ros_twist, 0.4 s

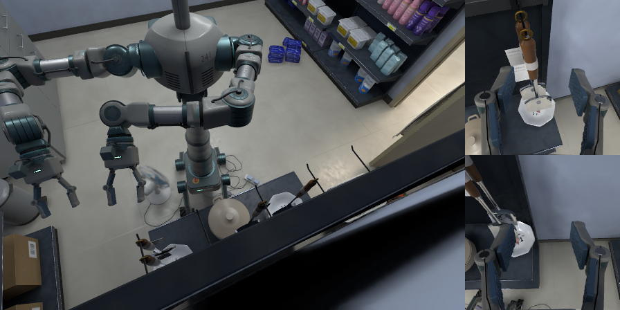R 508 -401 1301, 80 20 -57, 23 -97 -1, 60. L 531 -215 1345, 87 -4 -49, -6 -100 -3, 60. Camera 766 -17 1944, -47 15 -87, 19 98 6

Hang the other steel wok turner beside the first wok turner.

right_twist: {linear: {x: 0.000, y: 0.000, z: 0.000}, angular: {x: 0.00, y: 0.00, z: 0.00}}
right_gripper: {position: 0.060}
left_twist: {linear: {x: -0.051, y: -0.014, z: 0.028}, angular: {x: 0.00, y: 0.00, z: 0.00}}
left_gripper: {position: 0.060}
